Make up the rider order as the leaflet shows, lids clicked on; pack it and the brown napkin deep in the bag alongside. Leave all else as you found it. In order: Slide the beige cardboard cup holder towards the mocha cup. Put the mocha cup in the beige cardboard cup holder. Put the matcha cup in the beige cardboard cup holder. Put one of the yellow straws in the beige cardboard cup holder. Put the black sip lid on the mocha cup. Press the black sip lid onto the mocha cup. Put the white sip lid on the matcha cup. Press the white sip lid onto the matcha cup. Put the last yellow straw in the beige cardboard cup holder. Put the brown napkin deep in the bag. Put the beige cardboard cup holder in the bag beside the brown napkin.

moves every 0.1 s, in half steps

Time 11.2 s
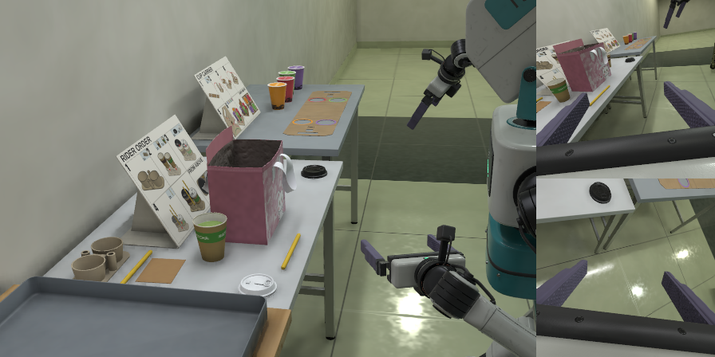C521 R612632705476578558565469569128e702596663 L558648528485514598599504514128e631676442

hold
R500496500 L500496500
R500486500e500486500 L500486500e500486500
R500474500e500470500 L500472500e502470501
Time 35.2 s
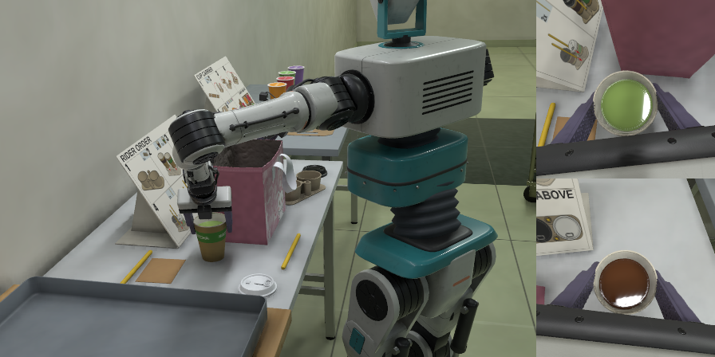C521 R481670737449581529548500587085e587609695 L454679618500581559600500501084e464584515

R520458480500490500500
R538458467500484500500
R553456451499478502500
R566460438499476502500
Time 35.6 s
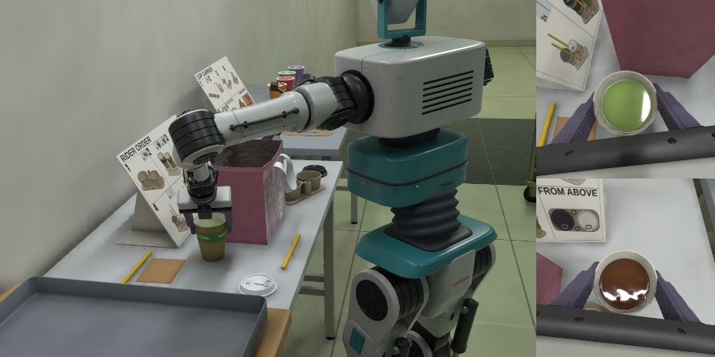C521 R490661729445580522537500593085e599607701 L454679618500581559600500501084e464584515

R573466431498474499500
R577474426499474497500
R581482423498478499500
R584492421498482499500
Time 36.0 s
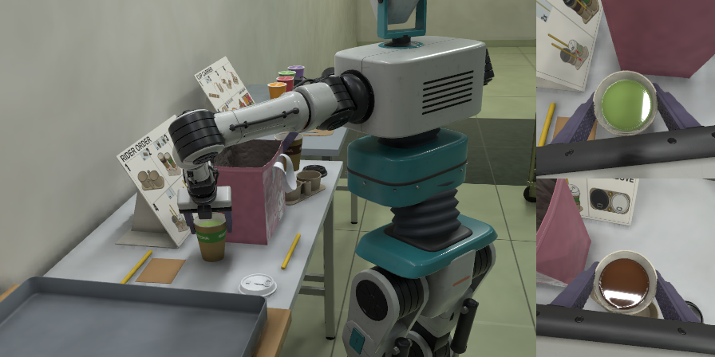C521 R507656712442581513521500598085e619607706 L454679618500581559600500501084e464584515

R584498421498486499500
R584504421498490499500
R582506425e574496493
R571508434498496499500e565494492
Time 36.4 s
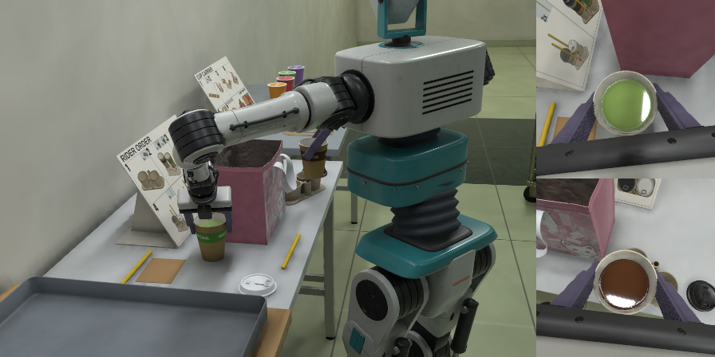C521 R525657696442581509515500599085e636607705 L454679618500581559600500501084e464584515

R557508444e549496491
R543506459
R530504472500498500500
R515500484
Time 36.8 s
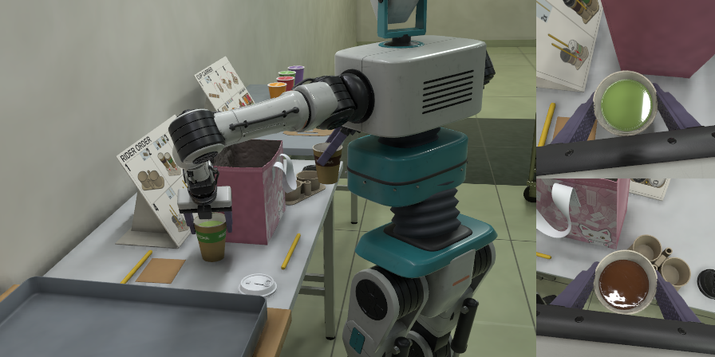C521 R533658688442581508513500599085e645606703 L454679618500581559600500501084e464584515

hold
hold
hold
hold
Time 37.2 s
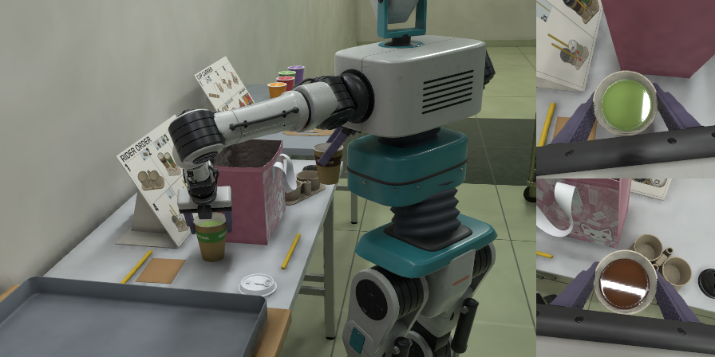C521 R533658688442581508513500599085e645606703 L454679618500581559600500501084e464584515

hold
R482502512
R460504524
R441504536
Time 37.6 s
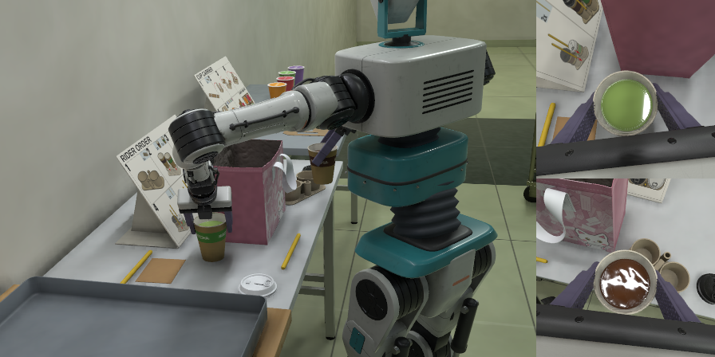C521 R528659691442581508513500599085e641607703 L454679618500581559600500501084e464584515

R431506544
R427508546
R427508546
R429512547
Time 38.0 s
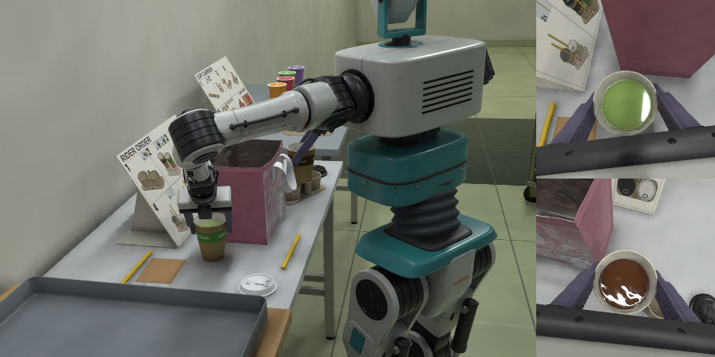C521 R514661700442581508513500599085e627609705 L454679618500581559600500501084e464584515

R434522543e439504499
R454542530e458510494
R476554515
R492554505
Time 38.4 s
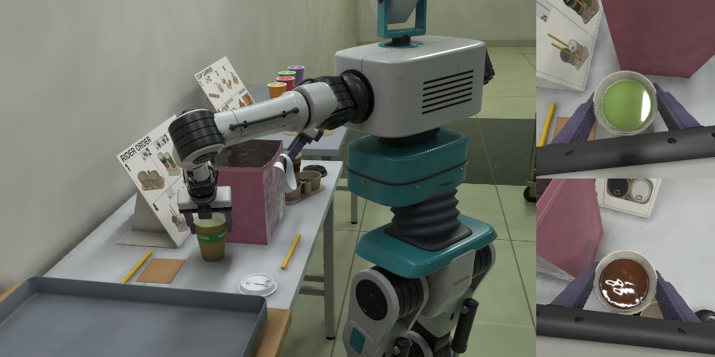C521 R503671707442581508513500599085e618612703 L454679618500581559600500501084e464584515

R499544502
R500534500
R501526498
R503512499
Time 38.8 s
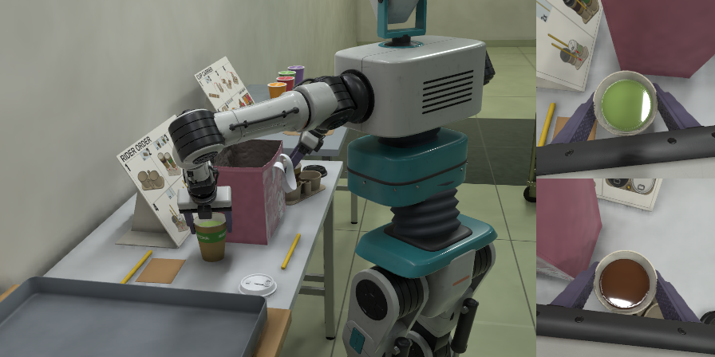C521 R503678707442581508513500599085e617616702 L454679618500581559600500501084e464584515

R503502499
hold
hold
hold
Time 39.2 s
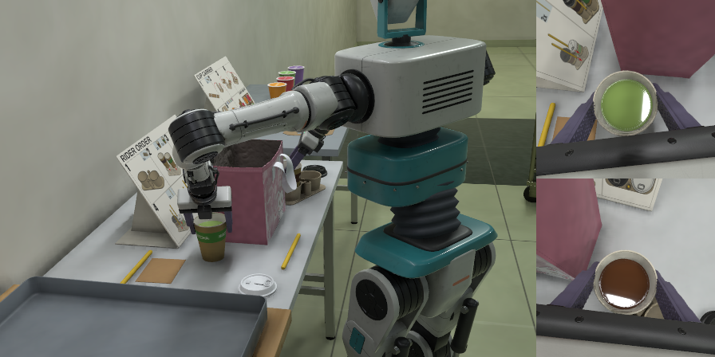C521 R503678707442581508513500599084e617616702 L454679618500581559600500501084e464584515

R500502500500500500525 L500482500
L500460500
L499434502
R503498499 L499416502
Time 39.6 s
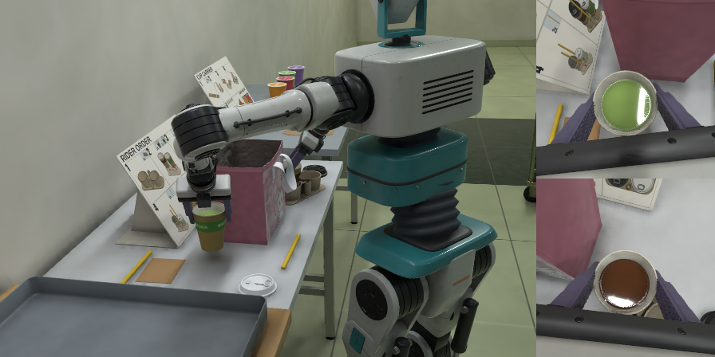C521 R503678707441581508513500599085e617616702 L454672617500581559600500501084e466581513

R510478499 L501396503
R520454499 L505384503500502500500e526484471
R525432497 L510378507500504500500
R531432496 L514378511503504499500
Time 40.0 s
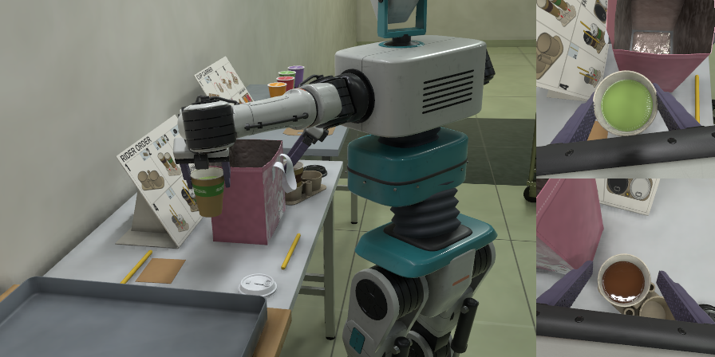C521 R507667707441581508513500599109e621612703 L456644618500581558600500499084e471577507

R535444501498504499500 L521384516503506499500
R545458512498508499500 L527390520500508500500
R572462528500516500500 L536404528500510500500
R602462542500522500500 L543420537503512499500
